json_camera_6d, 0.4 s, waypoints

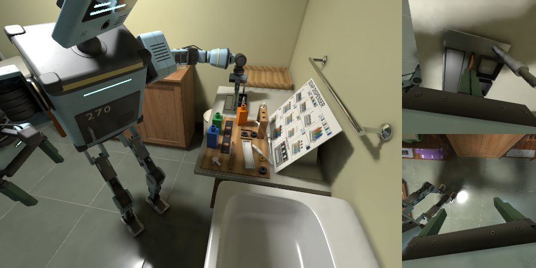R -369 103 445, 17 74 65, 8 64 -76, 110. L 238 -277 1260, -1 84 54, 98 11 -17, 2. Base. Camera 657, -1 -77 -64
{"right": {"position": [-0.369, 0.103, 0.445], "rotation": [0.982, -0.182, -0.050, 0.081, 0.644, -0.761], "gripper": 0.110}, "left": {"position": [0.238, -0.277, 1.260], "rotation": [0.201, -0.532, 0.823, 0.980, 0.114, -0.166], "gripper": 0.002}, "base": [0.000, 0.000, 0.000]}

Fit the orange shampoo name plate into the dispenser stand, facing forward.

{"right": {"position": [-0.369, 0.103, 0.445], "rotation": [0.982, -0.182, -0.049, 0.081, 0.644, -0.761], "gripper": 0.110}, "left": {"position": [0.238, -0.274, 1.267], "rotation": [0.201, -0.477, 0.856, 0.979, 0.111, -0.169], "gripper": 0.000}, "base": [0.000, 0.000, 0.000]}
